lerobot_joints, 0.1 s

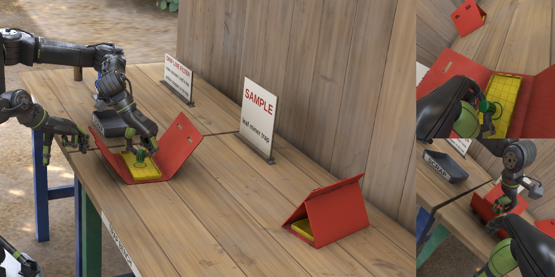R joints 82 43 -83 124 64 -52 29, 416 -11 68, 10 15 -98, 52 83 18, 91, tips 13 -13 123, 21 93 125, 4 93 125, -10 43 56, -22 42 51. L joints 81 38 -83 100 50 -77 66, 565 144 33, 0 0 -100, -100 -4 0, 10, tips 17 -29 107, 18 -63 108, 6 -45 63, -10 -43 56, -22 -42 51. Torso joints 274. Base. Camera 1331 -1326 823, -33 86 -40, 92 39 7
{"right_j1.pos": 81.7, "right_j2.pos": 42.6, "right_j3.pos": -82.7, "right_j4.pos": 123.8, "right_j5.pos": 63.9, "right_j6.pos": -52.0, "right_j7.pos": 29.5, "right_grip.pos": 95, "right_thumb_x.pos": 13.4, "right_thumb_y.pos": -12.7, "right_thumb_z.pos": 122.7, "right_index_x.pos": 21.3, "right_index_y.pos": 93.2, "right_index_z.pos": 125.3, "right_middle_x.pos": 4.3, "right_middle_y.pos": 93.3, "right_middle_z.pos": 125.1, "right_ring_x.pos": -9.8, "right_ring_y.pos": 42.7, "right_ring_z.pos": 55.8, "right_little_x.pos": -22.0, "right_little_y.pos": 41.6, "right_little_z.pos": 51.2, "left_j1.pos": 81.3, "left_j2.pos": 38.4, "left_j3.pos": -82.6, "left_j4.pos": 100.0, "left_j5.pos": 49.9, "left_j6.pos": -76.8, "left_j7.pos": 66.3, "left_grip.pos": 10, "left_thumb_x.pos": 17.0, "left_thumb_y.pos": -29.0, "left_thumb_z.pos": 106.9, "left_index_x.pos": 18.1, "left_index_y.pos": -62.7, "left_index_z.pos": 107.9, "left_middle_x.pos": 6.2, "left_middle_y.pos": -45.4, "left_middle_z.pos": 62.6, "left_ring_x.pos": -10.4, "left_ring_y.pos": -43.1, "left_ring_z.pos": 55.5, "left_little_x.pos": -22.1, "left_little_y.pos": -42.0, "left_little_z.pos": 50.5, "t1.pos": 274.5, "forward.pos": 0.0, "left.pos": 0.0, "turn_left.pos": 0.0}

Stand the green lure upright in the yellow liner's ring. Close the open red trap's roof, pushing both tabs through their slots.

{"right_j1.pos": 81.8, "right_j2.pos": 42.7, "right_j3.pos": -82.7, "right_j4.pos": 123.8, "right_j5.pos": 64.0, "right_j6.pos": -52.0, "right_j7.pos": 29.5, "right_grip.pos": 96, "right_thumb_x.pos": 15.4, "right_thumb_y.pos": -6.7, "right_thumb_z.pos": 124.7, "right_index_x.pos": 23.3, "right_index_y.pos": 100.2, "right_index_z.pos": 125.3, "right_middle_x.pos": 6.3, "right_middle_y.pos": 100.3, "right_middle_z.pos": 125.1, "right_ring_x.pos": -9.8, "right_ring_y.pos": 39.7, "right_ring_z.pos": 65.8, "right_little_x.pos": -21.0, "right_little_y.pos": 38.6, "right_little_z.pos": 59.2, "left_j1.pos": 81.7, "left_j2.pos": 38.6, "left_j3.pos": -84.3, "left_j4.pos": 100.0, "left_j5.pos": 49.7, "left_j6.pos": -75.6, "left_j7.pos": 67.2, "left_grip.pos": 0, "left_thumb_x.pos": 16.9, "left_thumb_y.pos": -32.9, "left_thumb_z.pos": 104.9, "left_index_x.pos": 19.7, "left_index_y.pos": -53.7, "left_index_z.pos": 103.1, "left_middle_x.pos": 6.3, "left_middle_y.pos": -45.4, "left_middle_z.pos": 62.5, "left_ring_x.pos": -10.7, "left_ring_y.pos": -43.4, "left_ring_z.pos": 55.4, "left_little_x.pos": -21.7, "left_little_y.pos": -41.9, "left_little_z.pos": 50.4, "t1.pos": 274.1, "forward.pos": 0.1, "left.pos": -0.1, "turn_left.pos": 0.0}
